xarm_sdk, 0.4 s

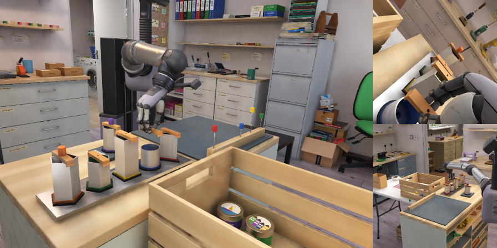R 404 -675 123, 0 1 -100, -40 -91 -1, 11, tips 12 27 104, 19 50 105, 5 50 106, -9 36 47. Base. Camera 691 -1290 340, -28 92 -28, 95 31 5
arm.set_servo_cartesian([404.1, -675.3, 123.3, -179.6, 0.4, -23.8])
arm.set_gripper_position(115)
arm.move_thumb(11.7, 26.8, 104.3)
arm.move_index(19.2, 50.3, 105.3)
arm.move_middle(5.3, 50.3, 105.7)
arm.move_ring(-8.7, 35.8, 47.3)
base.move(0.0, 0.0, 0.0)

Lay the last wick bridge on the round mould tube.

arm.set_servo_cartesian([404.8, -683.5, 92.7, -180.1, -0.1, -23.8])
arm.set_gripper_position(0)
arm.move_thumb(13.7, 43.2, 98.8)
arm.move_index(18.1, 41.9, 102.5)
arm.move_middle(4.8, 41.7, 102.0)
arm.move_ring(-8.7, 35.5, 48.0)
